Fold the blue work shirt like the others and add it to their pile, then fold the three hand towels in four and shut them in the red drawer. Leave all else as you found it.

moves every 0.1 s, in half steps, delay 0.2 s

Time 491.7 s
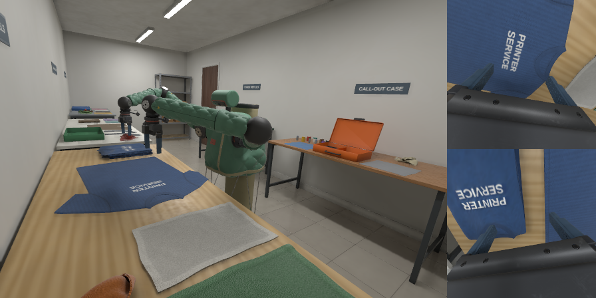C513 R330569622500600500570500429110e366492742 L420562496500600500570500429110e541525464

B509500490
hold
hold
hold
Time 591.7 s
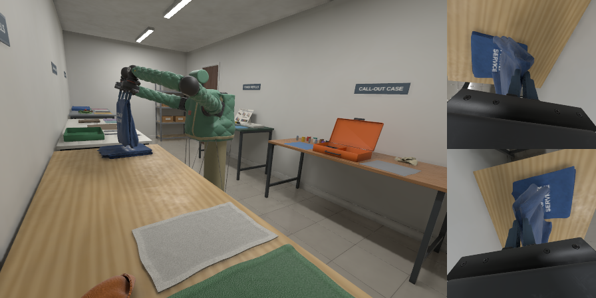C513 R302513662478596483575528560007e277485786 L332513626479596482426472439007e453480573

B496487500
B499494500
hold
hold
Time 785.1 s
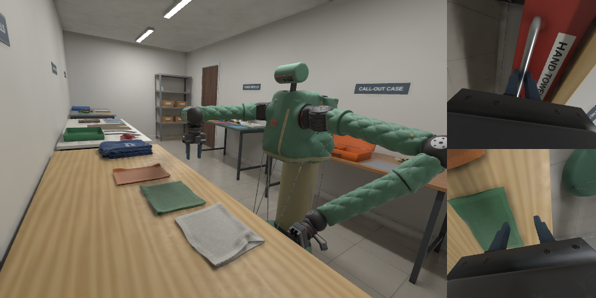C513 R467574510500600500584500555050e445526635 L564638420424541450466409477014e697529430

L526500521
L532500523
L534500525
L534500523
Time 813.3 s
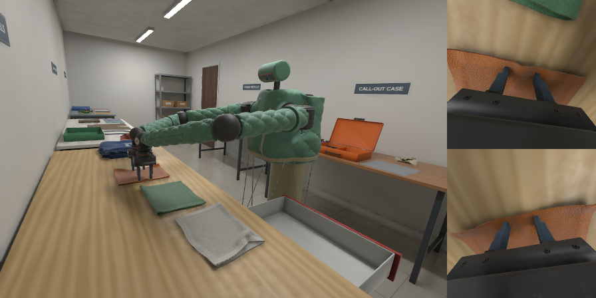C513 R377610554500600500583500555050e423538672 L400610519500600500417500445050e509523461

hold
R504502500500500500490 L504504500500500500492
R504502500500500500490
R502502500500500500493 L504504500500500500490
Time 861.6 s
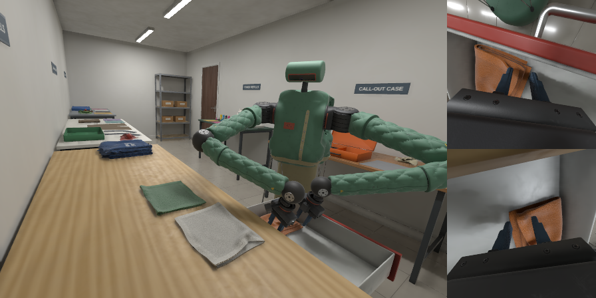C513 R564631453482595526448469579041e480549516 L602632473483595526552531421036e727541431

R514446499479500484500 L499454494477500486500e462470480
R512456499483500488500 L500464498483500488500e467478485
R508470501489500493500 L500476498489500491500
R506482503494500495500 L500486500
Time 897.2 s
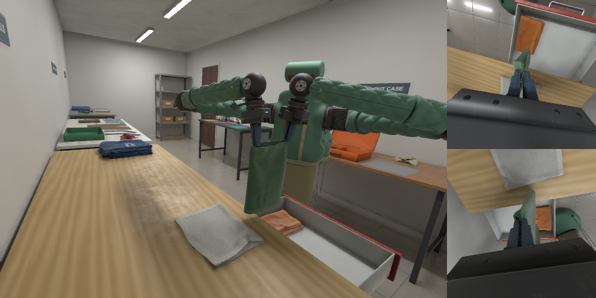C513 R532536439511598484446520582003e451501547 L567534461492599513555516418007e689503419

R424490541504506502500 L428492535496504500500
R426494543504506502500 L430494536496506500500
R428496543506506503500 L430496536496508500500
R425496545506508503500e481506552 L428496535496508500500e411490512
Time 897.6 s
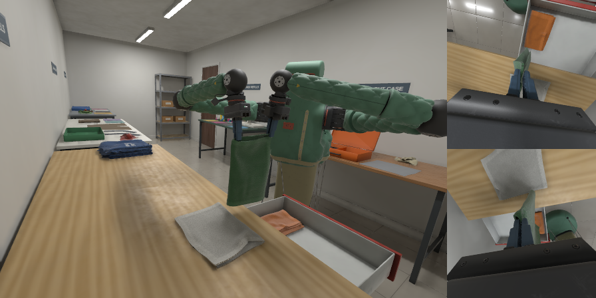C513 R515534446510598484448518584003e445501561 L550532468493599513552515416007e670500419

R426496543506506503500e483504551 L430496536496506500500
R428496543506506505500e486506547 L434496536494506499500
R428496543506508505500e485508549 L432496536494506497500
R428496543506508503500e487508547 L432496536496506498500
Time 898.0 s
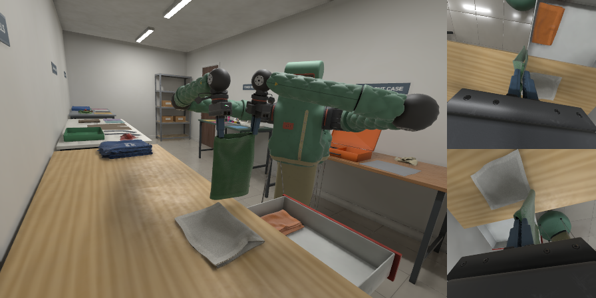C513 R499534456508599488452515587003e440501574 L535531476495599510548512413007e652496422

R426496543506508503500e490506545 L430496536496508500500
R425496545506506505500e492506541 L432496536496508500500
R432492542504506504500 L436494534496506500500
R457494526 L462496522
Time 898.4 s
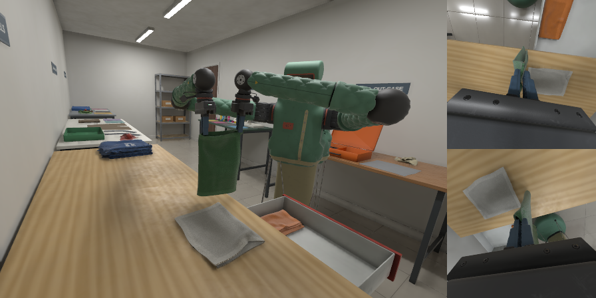C513 R482534465506599491457510589003e437502586 L519531483497600507544508410007e634494427

R487496511502502502500 L489496509
L506496499
hold
hold
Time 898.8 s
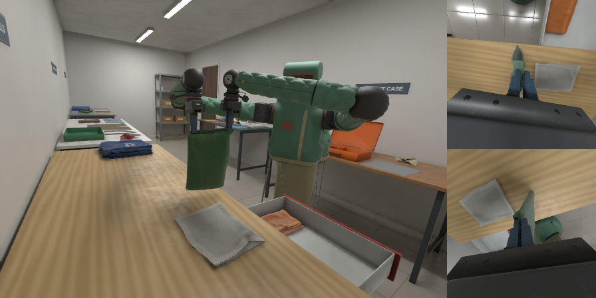C513 R472533471504600493459508591003e436502593 L510531488498600505541506409007e625493431

hold
hold
R470496519502504500500 L472496515498504498500
R440494535504506502500 L445496529496506498500
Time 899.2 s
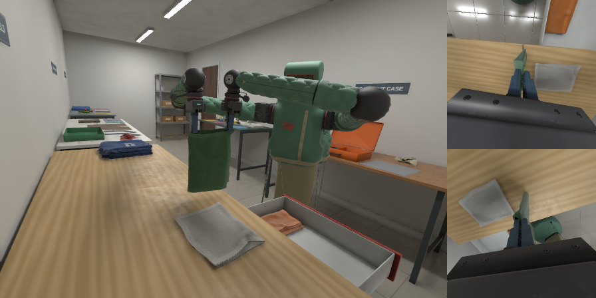C513 R473533470503600494459507591003e436502593 L510531488497600506541506409007e624493431

R421496547506506503500e494508542 L426496541494508497500
R423496549506506503500e496502538 L426496539494508499500
R427494545506508505500e497504536 L430496538496506500500
R432494544506508505500e497510530 L436496536496506500500
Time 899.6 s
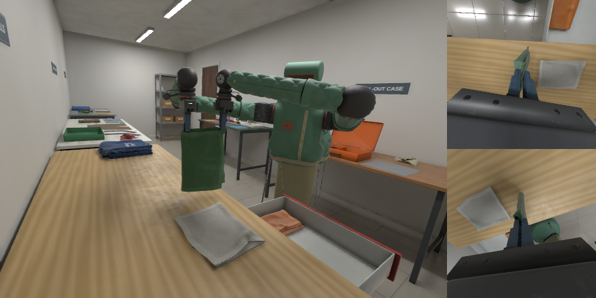C513 R462533477503600496462505592003e435503600 L500531493499600503538503408007e613491436

R433498548504508504500e498506538 L438496540496506500500
R435500554502506502500 L439502546498506500500
R436500560502506502500 L441504553498508500500
R440504565502508500500 L443502555498508500500e430504558
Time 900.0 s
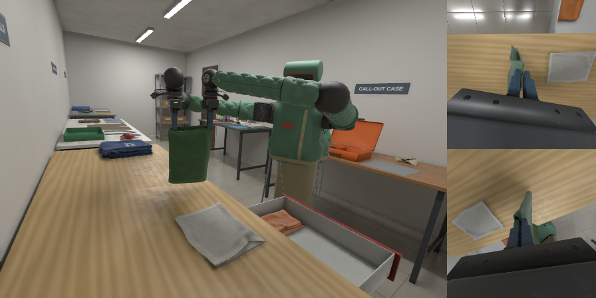C513 R446533486501600499466501594003e435503610 L485531500500600500534500406007e599489446

R444506563500508500500 L447504555500506502500e432504558
R444504563500506502500 L447504555500506502500e436510558
R446504561502506502500 L449506555500506502500e434514562
R448508559502506502500 L451508552502506500500e440516561
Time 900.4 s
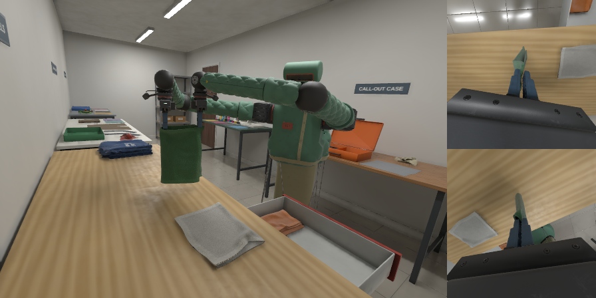C513 R433535499501600500471501596003e435506623 L472532512501600500529500404007e586489456

R453514550504506502500 L456514542504506502500
R465522533508506503500 L465522527508504503500
R482532502514504503500 L484534500512504503500
R498538474516502505500 L501540472516502505500
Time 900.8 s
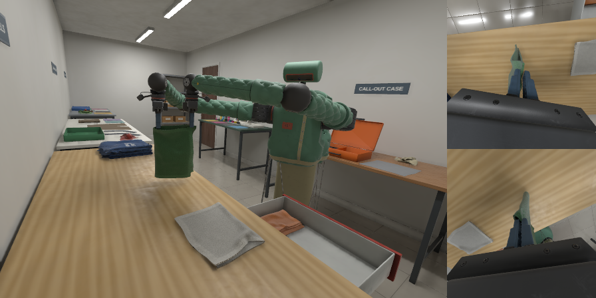C513 R421537512500600501475499597003e436508634 L461535522500600501525501403007e575491467

R511540449516500505500 L513542447518500506500
R518538435516500505500 L518538435516500504500
R520538436514500505500e494504411 L520538436514500503500
R518544439510500503500e496504411 L520544440512500503500
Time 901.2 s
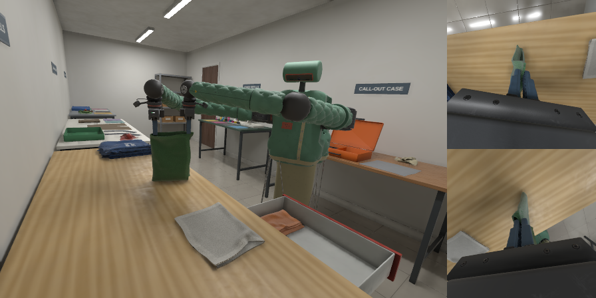C513 R419546508498599511477489597003e435509626 L459544518498599511523511403007e578501462

R518550441508500503500e500508418 L518552441510500503500
R517554445508500503500 L517556445508500503500e522554478
R515556445510500503500 L517560445508500503500e520556482
R515554443510500503500e506524412 L517554443510500503500e518548484
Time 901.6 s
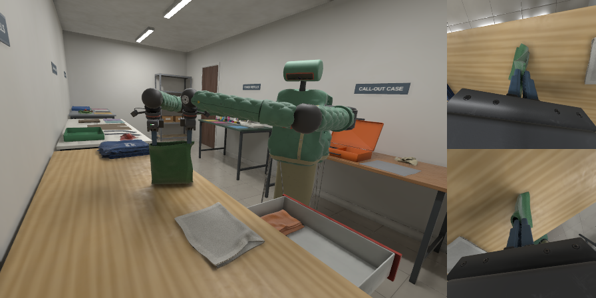C513 R422556494496598520477480595003e434509610 L462553504495598520523520405007e585510453

R517562443508500505500e508536412 L519562444510500501500
R515560443508500503500e512530417 L517560443508500501500
R515556443508500503500 L515556443508500503500
R517556445508500503500 L517560445508500503500
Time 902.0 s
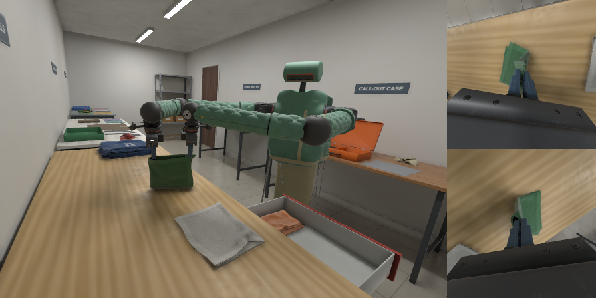C513 R425569482494596526478473594003e435513595 L465567492494596527522527406007e592520448

R517554445508500505500 L517558445508500503500
R517556443508500503500 L517558443508500503500
R517556443506498503500 L517558443506500503500
R515554445506498503500e531530409 L517558443506500501500e510540503
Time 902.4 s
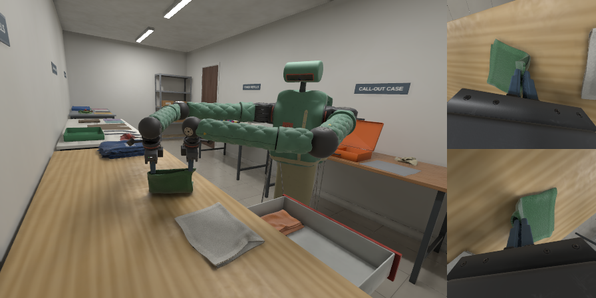C513 R428582470492594532478467592003e438517579 L468580480493594532522533408007e598530444

R515554445506500503500e535530403 L517558445506500501500
R517552443506500503500 L517558443506498503500
R517550445506500503500 L517556447506498503500
R515546449506500503500 L517552449506500501500
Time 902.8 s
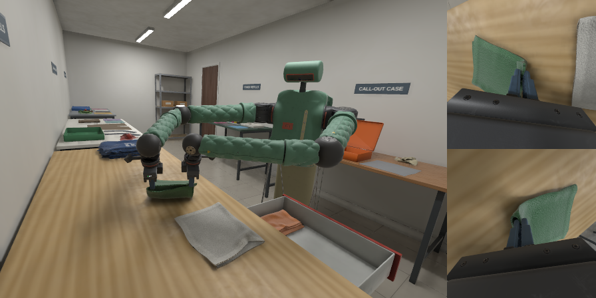C513 R431595458492592537478462590003e443522563 L471593467492593537521538410007e603538442

R512532463 L511538465
R508518479 L508524479502500500500
R505506492500500502500 L505508492
hold
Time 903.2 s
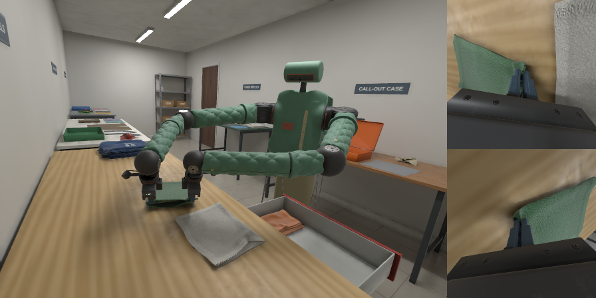C513 R433604448491591541479458588003e450527550 L474604458491591541521542412007e606546442

L504496500
R502496500
hold
hold
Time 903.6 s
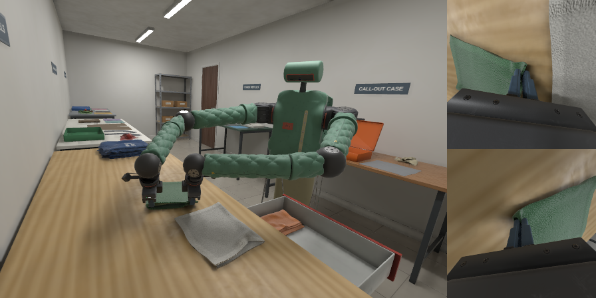C513 R434606446490591541479458588003e451528548 L474606456491591541521542412007e606547442

R502496500 L504496500
R504494500 L506496501
hold
R502496500
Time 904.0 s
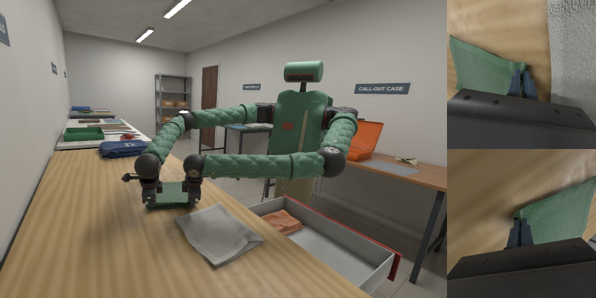C513 R434606446490591541479458588003e451528548 L474606455491591541522542412007e606547442

hold
R502496500
hold
R502496500500500500525 L504496500500500500521
R502496502
hold
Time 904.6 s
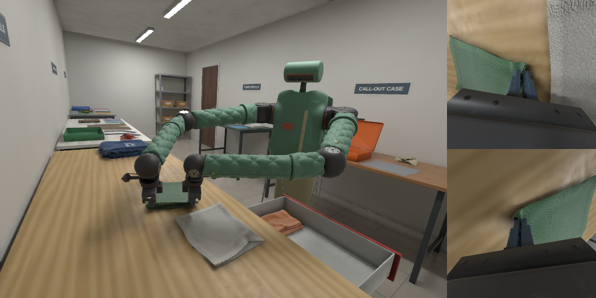C513 R434606445490591541479458588003e451528548 L474606455491591541522542412007e607547442

hold
L502496502
R504496500
R504492498500500500504 L502492500498502502504
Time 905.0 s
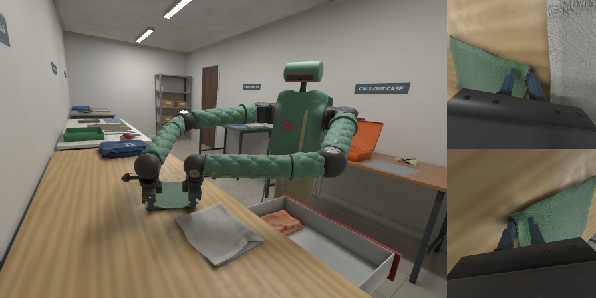C513 R434606446490591541479458588028e451528548 L475606455491591541522542412028e607547442

R506484497496502500500 L505486494496502502500
R510474499492506499504 L505476490492506499504e481478508
R512462501488510499500 L507466487486510499500
R515460509484516500500 L505460488484516500500
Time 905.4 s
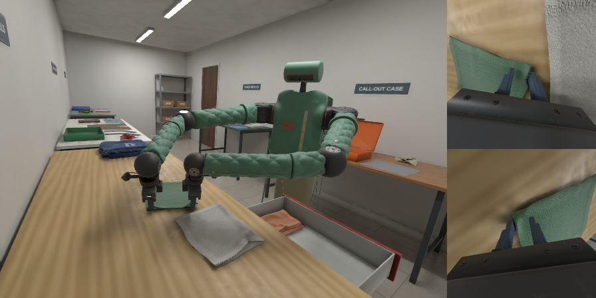C513 R434605445491592539480460589036e451528548 L475605454491591540520541411036e607546442

R518462522484522500500e485496533 L507468493484522500500
R517466530484526500500e482498540 L504472498484526500500
R517468534484528500500e482500546 L504474502484528502500
R519470536484528500500e482502546 L504476504484528502500
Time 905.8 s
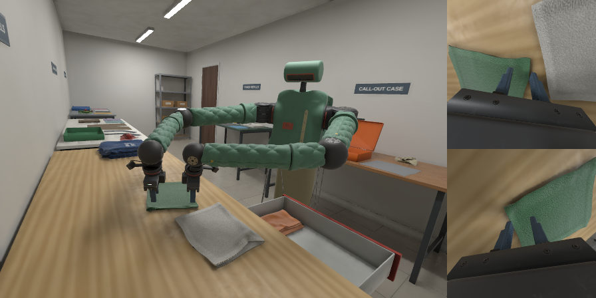C513 R437597448495595530492470595036e446525556 L475599452496595530508530405036e605538441

R518468538484528500500 L504476504484528502500
R518470538484528502500 L504476504484528500500
R517468538486528503500 L504474502484528500500
R517468538486530501500 L504476504484528502500
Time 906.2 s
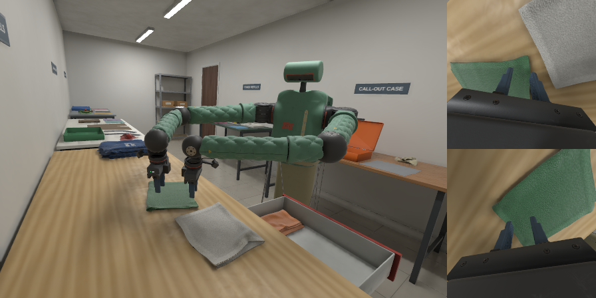C513 R440592455499598518512482598036e441523570 L476594453499598519488518403036e604532441

R517470538484528500500 L504476502486528503500
R516470540486528501500 L504476502486528503500
R518474542488528501500 L504480504486530501500e479482512
R518482546490530501500 L504484502488530501500e483482510
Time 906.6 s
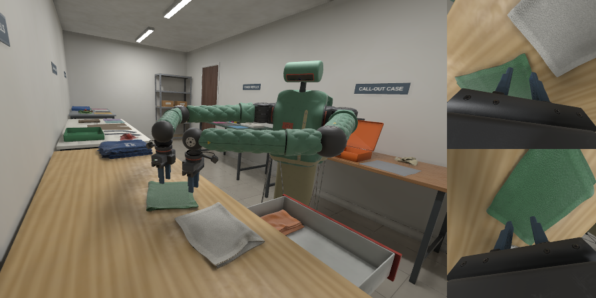C513 R443586463500600507533493594036e437522584 L476590453501600508467507406036e603527441

R520490548492530501500e494498546 L504488504494530501500
R521496554496532500500 L504494504498532502500
R523500556498532500500 L504496504498532502500
R523506558500532500500 L506500505498532500500
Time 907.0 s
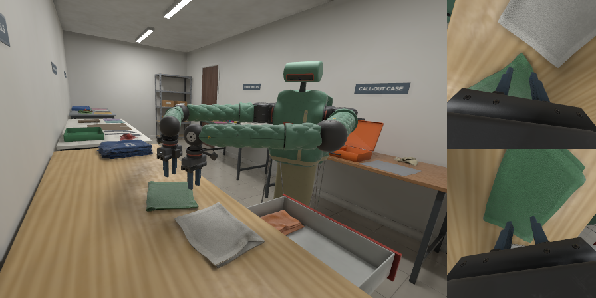C513 R447583473500600500553500585036e435521598 L476587454501600500447501415036e602522441

R523508558502532500500 L504500504500532500500
R523506558502532500500 L504500504500532500500
R522506560500534500500 L504500504500532500500
R523506558500534500500 L506500505500532500500
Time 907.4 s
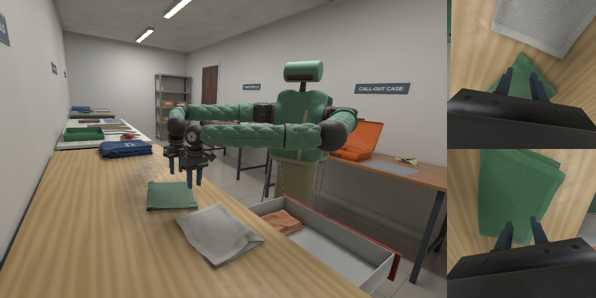C513 R451585485500600500571500570036e434522609 L476588455500600500428500430036e602522440

R523506558500532498500 L506500505500532500500
R523506558500532498500e502498542 L506500505500534500500e489504509
R523506558500532500500 L504500504500532500500
R523506558500532500500 L504500504500532500500
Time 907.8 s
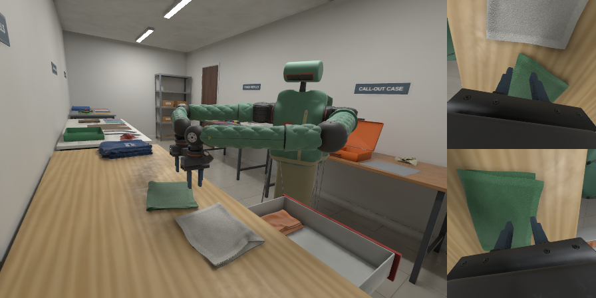C513 R455587497500600500586500551036e435522621 L477589456501600500414500449036e603523440

R521508556502530500500 L504500504500530500500
R518504546502526500500 L504500504500526500500
R515502534500518500500 L504498502500518500500
R510500519500510500500 L504498500500510500500
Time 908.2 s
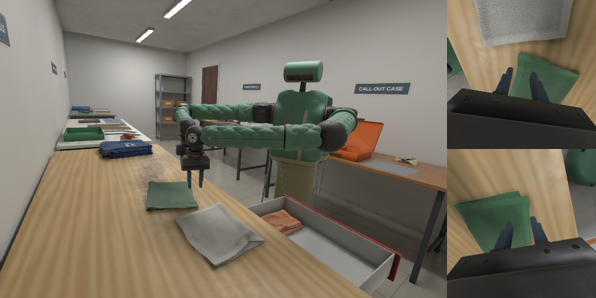C513 R459589508500600500595500532036e436521632 L477589456501600500405500468036e602523440

hold
hold
R502496500
hold
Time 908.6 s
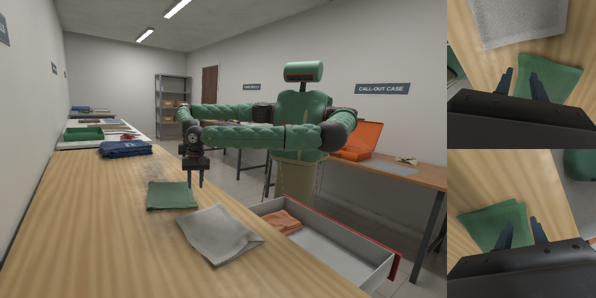C513 R461589513500600500597500523036e436521636 L477589456501600500403501477036e603523440

R504500502 L504500502500500502500
R504506502500500502500 L504506502500500504500
R506516503498500504500 L506516501499500506500
R510528501497500508500 L510528503499500508500
R512536503497500510503 L512536503497500510503e510526497
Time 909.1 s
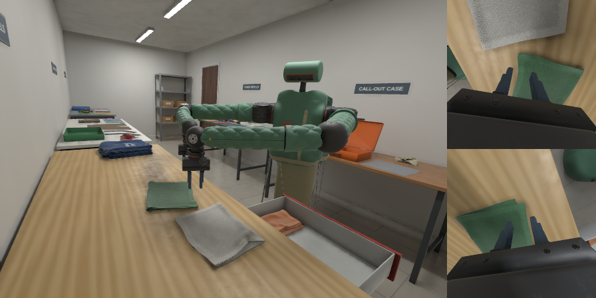C513 R461590513500600500597500523036e436522636 L477590457500600499403500477036e603524440

R512540503497500512500 L512540501497500510500e506528499
R510542505497500510504 L510542501497500510504e510534499
R510544503499500508500 L508544503499500510500e506534501
R506542503499500506500 L506542503499500508500e500532504
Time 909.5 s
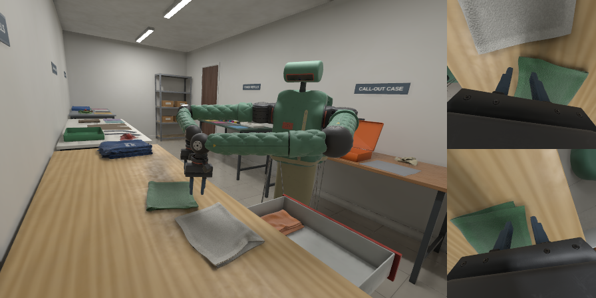C513 R462598513493600498597507523039e436524636 L479598457493600498403493477039e607527438

R506540503500500504500 L506540501
R504532502 L506534501
R502522500 L504520500
R502510500 L502508500
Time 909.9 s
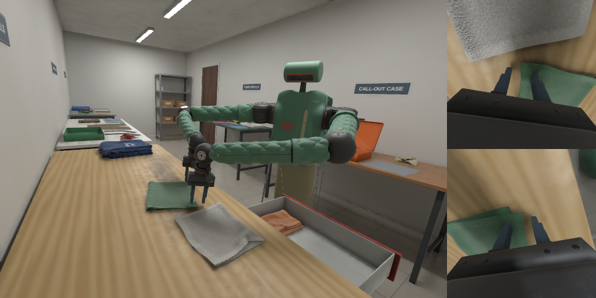C513 R463608514489599497597512523040e436527634 L480608457488599497404488477040e610533437

L502504500
hold
hold
R500502500500500502496 L500504500500500502496
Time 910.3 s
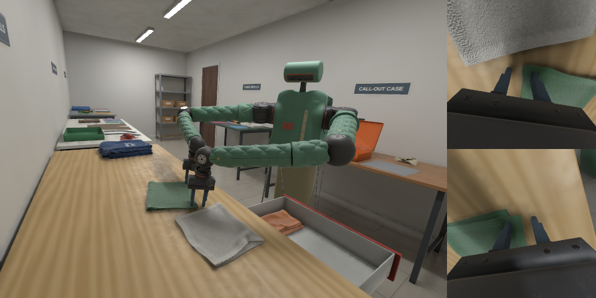C513 R463611514488599497597512523040e436527633 L480611457488599497404488477040e610535437

R498502500498500504492 L498504500498500502492
L498504500498500504500
R496502498500500502495 L496504498500500504488
R494502497500500504500 L496502498500500504500
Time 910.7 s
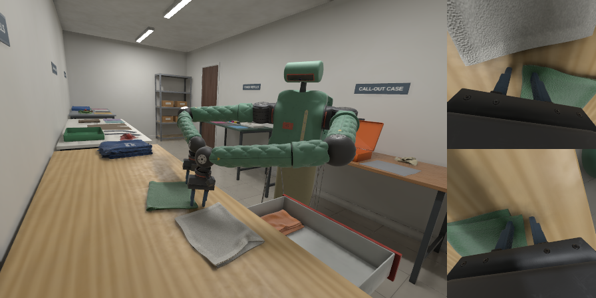C513 R463611514487599497596514523033e436528633 L480610457488599497404487477040e610535437

R496500498499500506496 L496502500499500506495
R496502500497500506500e499498490 L496502500499500506500
R496500500497500506495 L498502500497500506496
R496502500497500506500 L496504500497500506500
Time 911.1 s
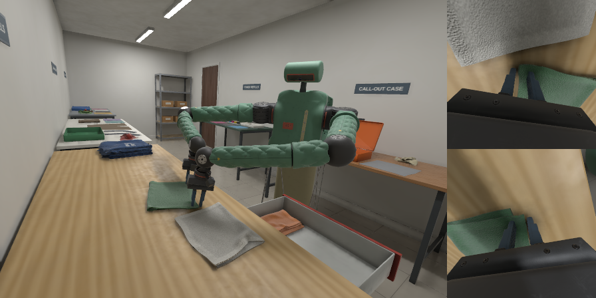C513 R462611513484599496596516523024e436528633 L478611457484599496404484477024e610536437

R496500500499500506490 L496502500499500506490
R494500499500500504490 L494502499500500504490
R494500497500500502494 L496502500500500502495
R496500500500500500494 L498502500500500500495
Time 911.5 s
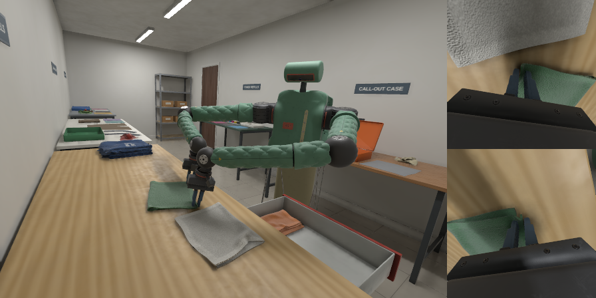C513 R461611513481598495595520523012e436527633 L477610456480598495405480477010e611536437

R500500502500500500500 L500502500500500500495
hold
hold
R502502500500500500490
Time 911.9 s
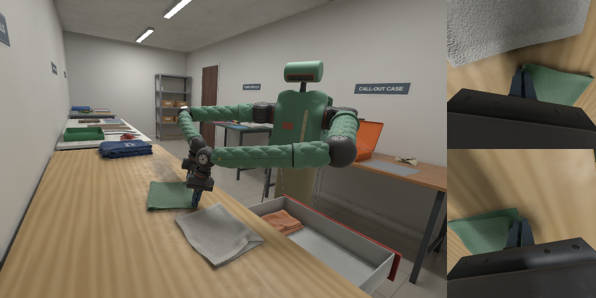C513 R460610513480598495595521523005e436527633 L476610456480598495405479477004e611536437

L502502500500500500490
hold
hold
R498492502 L498494500498500500500
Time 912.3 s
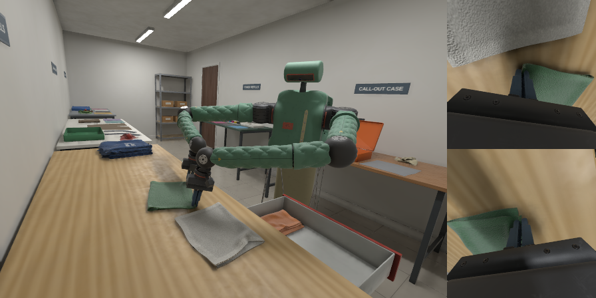C513 R460610513479598494595521523004e436527633 L476610456479598495405479477003e611536437

R492482501500500502500 L492484499498500502500
R480466500499500506500 L482466496498500504500
R470448497499502508500 L474448496497500506500
R464438495499502508500 L466438495497500508500
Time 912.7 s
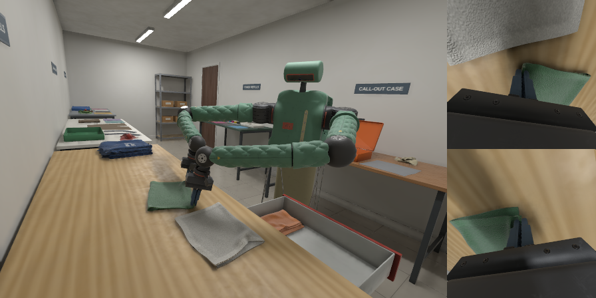C513 R458609513479598494595522523003e436526634 L475609456478598495405478478003e610536437

R460438494497500510500 L460440494497500510500e468480517
R457440492497500510500 L458442494499500510500e466482519
R455440492497500510500 L459444492499500510500e468486519
R455442492499500510500 L459444490497500510500e464486521
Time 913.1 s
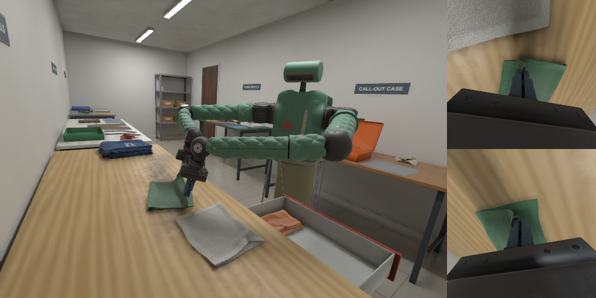C513 R450597511473596493593528522003e437523636 L467597454473596493406472478003e607531438

R455442492499500510500 L457444492497498510500
R457444492499500510500 L456446494497500510500
R453442491497500510500 L457446492497500510500
R451446491497500510500 L455450492497500510500
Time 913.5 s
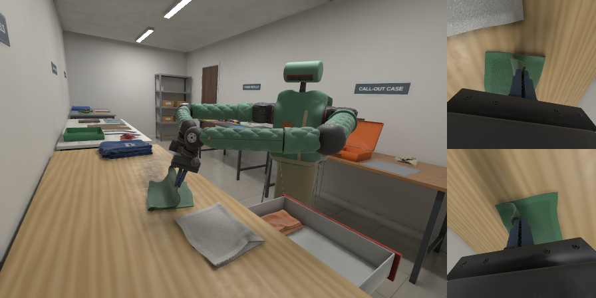C513 R440585509467594492591534522003e437521637 L457586453467594492409466478003e602526441

R449450491497500510500 L451452491497500510500
R445452489499500510500 L449456489497500510500
R443454489499500510500e496488484 L447456489497500510500
R443456489497500510500 L447456489497500510500e442490545
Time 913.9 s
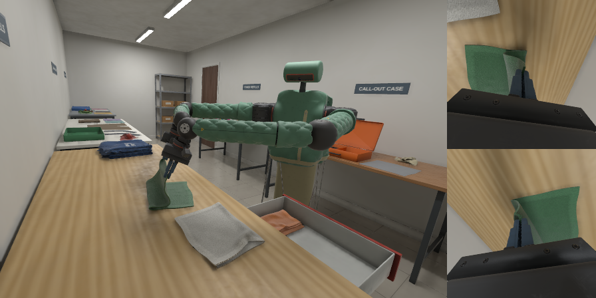C513 R429575507461592490589540521003e437519638 L446576451461592491411460479003e596522445

R443456489497500510500 L445458489497500508500e439490552
R443464491499502508500 L445466489497500508500e440498557
R441476488499500508500 L445478489497498508500e438510562
R445492489497500508500 L449494489497498508500e436514564
